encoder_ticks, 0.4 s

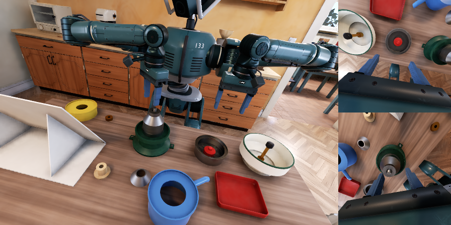R joints 101 31 -85 115 -77 96 -51, 368 -78 213, 0 -1 -100, -70 -71 0, 58. L joints 118 57 -100 126 -70 92 -112, 346 207 225, 0 0 -100, 0 -100 0, 82. Torso joints 318. Base. Camera 852 40 481, -84 -8 -54, -17 98 13
3196,2399,1083,3351,1169,3144,1470,58,3385,2696,909,3480,1248,3094,773,82,318,0,0,2048

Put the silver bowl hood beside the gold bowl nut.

3198,2354,1077,3312,1165,3138,1537,58,3385,2696,910,3480,1248,3094,772,82,318,0,0,2048
